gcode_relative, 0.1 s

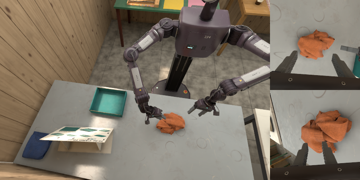R 555 -147 142, 3 70 -72, 1 -72 -70, 32. L 523 56 256, 28 -35 -89, 10 -91 40, 80. Base. Camera 924 -258 1231, -46 -11 -88, -18 98 -3

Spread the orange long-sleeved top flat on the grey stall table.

T1 G91 G1 X-0.4 Y2.7 Z-10.7 A1.0 B0.5 C0.8 S31.8
